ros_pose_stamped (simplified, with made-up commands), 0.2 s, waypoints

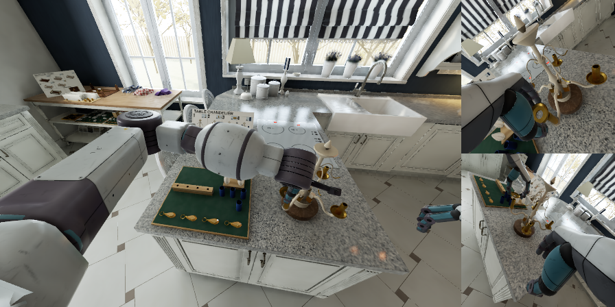R 426 -523 244, 0 0 -100, 77 64 0, 69, tips 22 13 154, 30 103 155, 6 102 155. L 526 -117 214, 0 0 -100, -98 18 0, 51, tips 22 -21 153, 30 -93 155, 6 -92 154. Base. Head 13 40. Camera 129 19 696, 75 17 -64, 22 -98 0
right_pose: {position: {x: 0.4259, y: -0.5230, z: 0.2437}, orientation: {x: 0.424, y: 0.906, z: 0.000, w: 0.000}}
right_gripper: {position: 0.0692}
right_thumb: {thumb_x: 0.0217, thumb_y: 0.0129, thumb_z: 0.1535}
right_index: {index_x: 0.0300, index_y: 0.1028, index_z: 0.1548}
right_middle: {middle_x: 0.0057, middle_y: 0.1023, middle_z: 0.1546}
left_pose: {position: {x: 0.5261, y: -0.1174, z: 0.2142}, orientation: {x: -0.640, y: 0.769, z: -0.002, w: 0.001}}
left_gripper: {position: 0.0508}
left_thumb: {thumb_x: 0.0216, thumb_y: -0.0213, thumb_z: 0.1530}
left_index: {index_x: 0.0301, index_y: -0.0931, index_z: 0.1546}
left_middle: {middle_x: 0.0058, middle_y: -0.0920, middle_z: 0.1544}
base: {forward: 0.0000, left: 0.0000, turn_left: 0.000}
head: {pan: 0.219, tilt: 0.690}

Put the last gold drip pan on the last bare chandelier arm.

right_pose: {position: {x: 0.4259, y: -0.5230, z: 0.2438}, orientation: {x: 0.428, y: 0.904, z: 0.000, w: 0.000}}
right_gripper: {position: 0.0694}
right_thumb: {thumb_x: 0.0218, thumb_y: 0.0124, thumb_z: 0.1535}
right_index: {index_x: 0.0299, index_y: 0.1031, index_z: 0.1547}
right_middle: {middle_x: 0.0057, middle_y: 0.1024, middle_z: 0.1547}
left_pose: {position: {x: 0.5215, y: -0.1277, z: 0.2082}, orientation: {x: -0.639, y: 0.769, z: 0.002, w: -0.002}}
left_gripper: {position: 0.0360}
left_thumb: {thumb_x: 0.0214, thumb_y: -0.0292, thumb_z: 0.1521}
left_index: {index_x: 0.0299, index_y: -0.0880, index_z: 0.1539}
left_middle: {middle_x: 0.0058, middle_y: -0.0894, middle_z: 0.1538}
base: {forward: 0.0001, left: -0.0002, turn_left: 0.000}
head: {pan: 0.217, tilt: 0.690}
